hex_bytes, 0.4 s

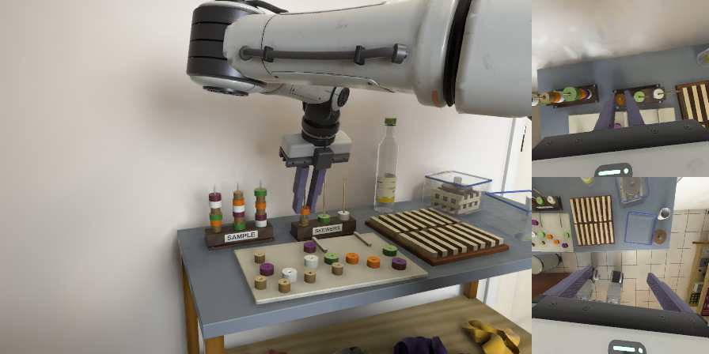R 522 44 650, 0 100 0, 99 0 14, 128. L 80 272 768, -10 94 33, 95 -1 32, 21. Base. Camera 343, 0 26 96, 100 1 0

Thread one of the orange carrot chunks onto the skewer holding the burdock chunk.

8008008008008008000007E280183F8087E6805E9E800800800
